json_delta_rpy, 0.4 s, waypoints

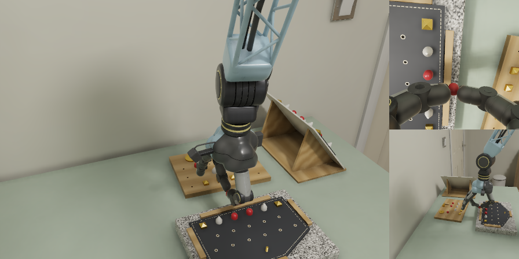R 696 -161 80, 7 -2 -100, 97 -22 7, 7, tips 0 -17 158, 30 95 176, 0 14 160, -30 96 176. Camera 203 274 640, 71 -49 -52, -57 -82 0

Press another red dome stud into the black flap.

{"arm": {"position": {"x": -52.1, "y": 67.5, "z": -3.2}, "rotation": {"roll": 0.2, "pitch": 0.6, "yaw": 0.1}, "grip": 0.00, "thumb": {"thumb_x": 0.0, "thumb_y": 7.7, "thumb_z": -4.2}, "index": {"index_x": 0.0, "index_y": 0.0, "index_z": -0.2}, "middle": {"middle_x": 0.0, "middle_y": -11.8, "middle_z": -6.3}, "ring": {"ring_x": 0.0, "ring_y": -1.7, "ring_z": 0.5}}}
